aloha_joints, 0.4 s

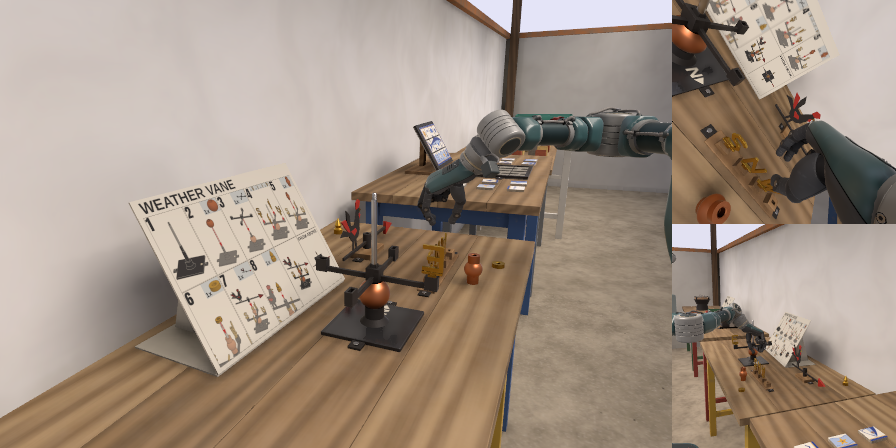R joints 86 45 -85 117 51 -76 39, 550 -83 145, 16 -27 -95, 87 50 1, 26, tips 15 26 124, 24 67 125, 7 67 125, -10 40 66, -21 39 60. Torso joints 609. Base. Camera -1 791 429, 68 -67 -28, -71 -71 -2
[1.506, 0.785, -1.477, 2.045, 0.893, -1.331, 0.686, 0.27, 0.015, 0.026, 0.124, 0.024, 0.067, 0.125, 0.007, 0.067, 0.125, -0.010, 0.040, 0.066, -0.021, 0.039, 0.060, 0.609, 0.000, 0.000, 0.000]

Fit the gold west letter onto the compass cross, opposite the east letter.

[1.469, 0.792, -1.503, 1.978, 0.796, -1.392, 0.773, 0.27, 0.015, 0.026, 0.124, 0.024, 0.067, 0.125, 0.007, 0.067, 0.125, -0.010, 0.040, 0.066, -0.021, 0.039, 0.059, 0.609, 0.000, 0.000, 0.000]
